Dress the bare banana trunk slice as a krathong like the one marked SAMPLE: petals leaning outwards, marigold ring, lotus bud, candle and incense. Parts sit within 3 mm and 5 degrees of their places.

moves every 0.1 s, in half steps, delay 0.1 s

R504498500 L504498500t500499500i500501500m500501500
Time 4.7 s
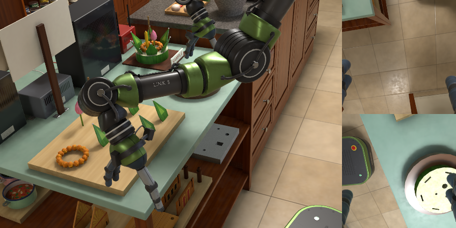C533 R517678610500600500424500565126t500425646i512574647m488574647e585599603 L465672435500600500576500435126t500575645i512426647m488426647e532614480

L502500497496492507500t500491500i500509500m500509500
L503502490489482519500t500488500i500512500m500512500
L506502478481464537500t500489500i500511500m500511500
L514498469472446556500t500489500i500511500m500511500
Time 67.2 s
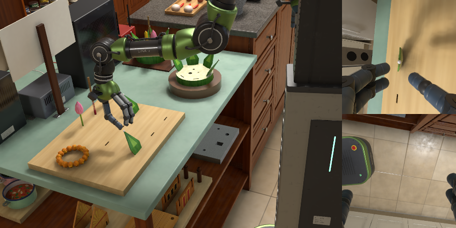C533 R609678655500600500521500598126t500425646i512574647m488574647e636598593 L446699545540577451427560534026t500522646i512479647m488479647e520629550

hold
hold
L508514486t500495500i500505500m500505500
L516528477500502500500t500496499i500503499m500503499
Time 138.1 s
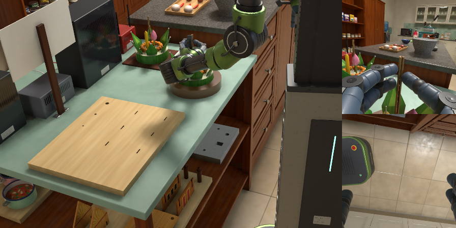C533 R609678655500600500521500598126t500425646i512574647m488574647e636598593 L507679648505498600600501495007t500513645i512489647m488489647e544633548

Li500494500m500494500
Lt500503500
hold
hold
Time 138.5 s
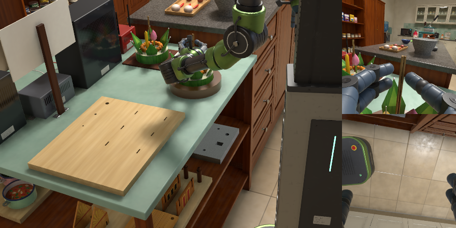C533 R609678655500600500521500598126t500425646i512574647m488574647e636598593 L507679648505498600600501495017t500518645i512484646m488484647e544633548

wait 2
L505498503495500501500t500498500i500501500m500502500
L508496509488500500500t500495499i500504499m500504499
L508496509488500500500t500499500i500501500m500502500
Lt500501500m500499500
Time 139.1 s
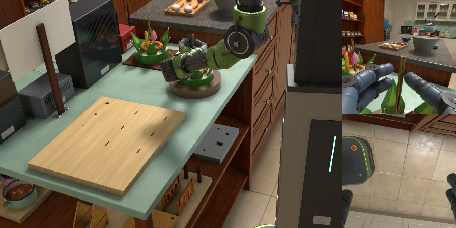C533 R609678655500600500521500598126t500425646i512574647m488574647e636598593 L508679649505503600600501495012t500515645i512485646m488486646e545633547

hold
Lm500499500
hold
Lt500496500i500504500m500505500
hold
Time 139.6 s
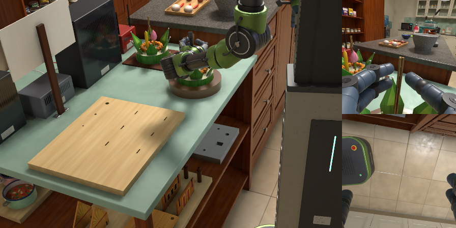C533 R609678655500600500521500598126t500425646i512574647m488574647e636598593 L508679649505504600600501495016t500517645i512485646m488484646e545633547

Lt500496500i500504500m500505500
Lt500496500i500504500m500505500
Lt500496500i500504500m500505500
Lt500498500i500504500m500502500
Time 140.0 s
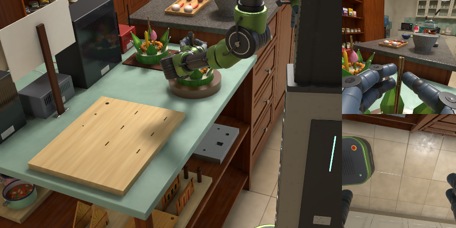C533 R609678655500600500521500598126t500425646i512574647m488574647e636598593 L508679649505504600600501495006t500512645i512489646m488489647e545633547

Lt500499500i500501500
Lt500496498i500502499m500504498
Lt500493497i500504498m500506497
Lt500492496i500505497m500507497
Li500506498
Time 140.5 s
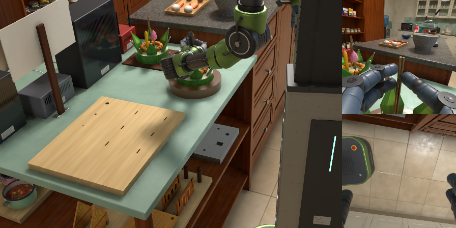C533 R609678655500600500521500598126t500425646i512574647m488574647e636598593 L508679649505504600600501495004t500511645i512490647m488490647e545633547

Lt500493497i500505498
hold
hold
L500492493503500499500
L499486490505500499500
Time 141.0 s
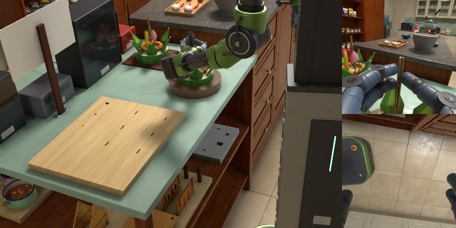C533 R609678655500600500521500598126t500425646i512574647m488574647e636598593 L508679649505504600600501495003t500511645i512490646m488490647e545633547

L497482489508500498500
L499480490508500498500
L500486493
L501492494504500498500
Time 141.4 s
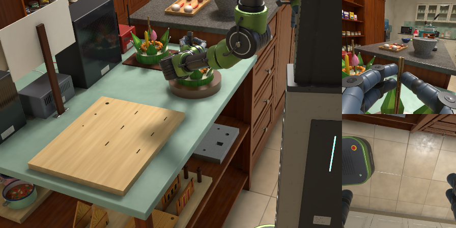C533 R609678655500600500521500598126t500425646i512574647m488574647e636598593 L507677648505500600600500495003t500511645i512490646m488490647e545633547

hold
hold
hold
L501498498
L500502500
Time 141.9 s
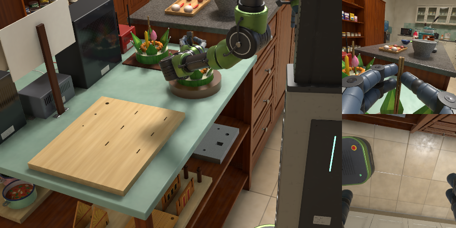C533 R609678655500600500521500598126t500425646i512574647m488574647e636598593 L507676648505499600600499495003t500511645i512490646m488490647e545633547

L500506500
L500510500
L501510498
L502510497499500502500
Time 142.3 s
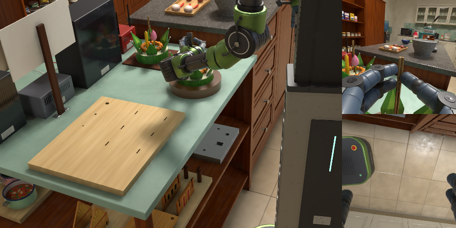C533 R609678655500600500521500598126t500425646i512574647m488574647e636598593 L507678648505499600600499495003t500511645i512490646m488490647e545633547

L502508497
hold
L501502498
hold
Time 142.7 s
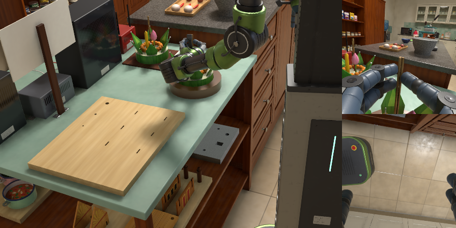C533 R609678655500600500521500598126t500425646i512574647m488574647e636598593 L507679648505499600600500495003t500511645i512490646m488490647e544633548

hold
hold
Lt500495499m500506498
Lt500496499i500504498m500505498
Lt500497500i500503499m500504499
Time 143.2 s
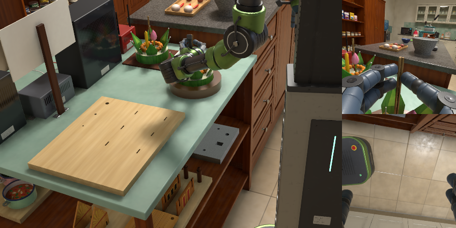C533 R609678655500600500521500598126t500425646i512574647m488574647e636598593 L507679648505499600600500495004t500511645i512490646m488490647e544633548

Lt500498499i500502499m500503499
Lt500499500i500501500m500501500
Lt500500499i500499500m500499500
Lt500502499i500498500m500498500
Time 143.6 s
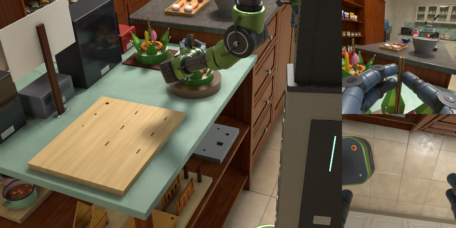C533 R609678655500600500521500598126t500425646i512574647m488574647e636598593 L507679648505499600600500495005t500512646i512490646m488490647e544633548

Lt500503500i500496500m500496500
Lt500504500i500495500m500495500
Lt500504500i500495500m500494500
Li500496500
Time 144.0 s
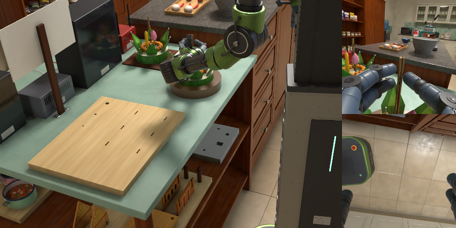C533 R609678655500600500521500598126t500425646i512574647m488574647e636598593 L507679648505499600600500495011t500515645i512487646m488487647e544633548

hold
hold
hold
hold
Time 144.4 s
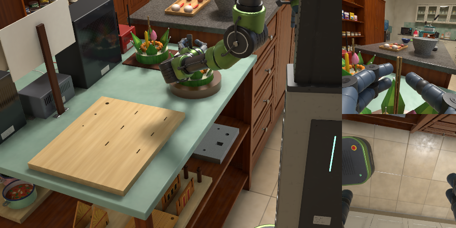C533 R609678655500600500521500598126t500425646i512574647m488574647e636598593 L507679648505499600600500495018t500518645i512483646m488483647e544633548

hold
hold
hold
hold
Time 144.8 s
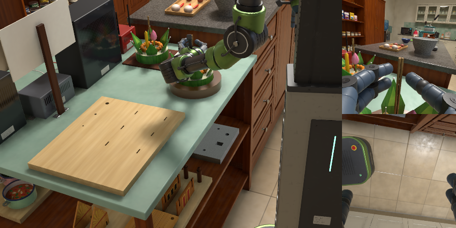C533 R609678655500600500521500598126t500425646i512574647m488574647e636598593 L507679648505499600600500495018t500518645i512483646m488483647e544633548

hold
hold
L502488476
L500476452
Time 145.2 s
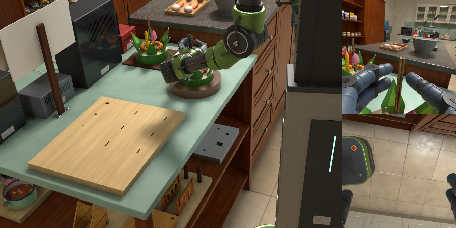C533 R609678655500600500521500598126t500425646i512574647m488574647e636598593 L507679648505499600600500495018t500518645i512483646m488483647e544633548

L498452420502498501500
L498428400502496501500
L498410392502494501500
L499404398
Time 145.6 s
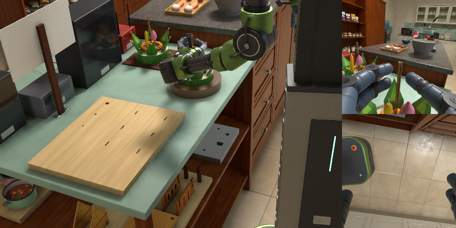C533 R609678655500600500521500598126t500425646i512574647m488574647e636598593 L506671635504499600600500496018t500518645i512483646m488483647e556633541

L500418417500496500500
L500438440
L500462465
hold
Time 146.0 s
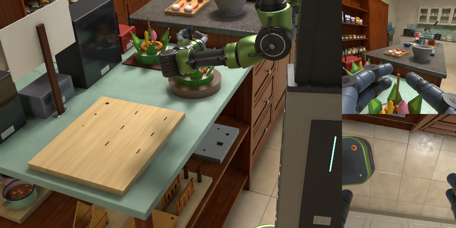C533 R609678655500600500521500598126t500425646i512574647m488574647e636598593 L506659623502500600600500498018t500518645i512483646m488483647e564631539

hold
L502496497
hold
hold
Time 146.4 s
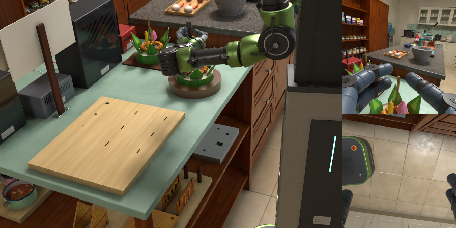C533 R609678655500600500521500598126t500425646i512574647m488574647e635598593 L506657621502500600600500498018t500518645i512483646m488483647e565631539

hold
hold
hold
hold
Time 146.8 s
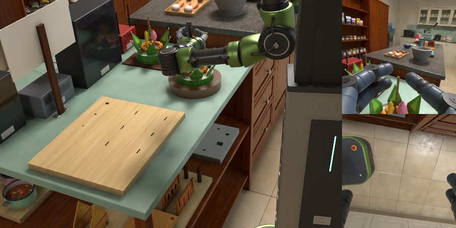C533 R609678655500600500521500598126t500425646i512574647m488574647e635598593 L506657621502499600600500498018t500518645i512483646m488483647e565631539

hold
hold
hold
hold
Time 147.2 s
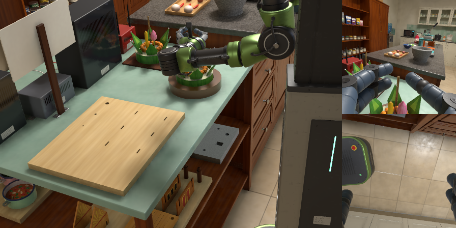C533 R609678655500600500521500598126t500425646i512574647m488574647e635598593 L506657621502499600600500498018t500518645i512483646m488483647e565631539

done
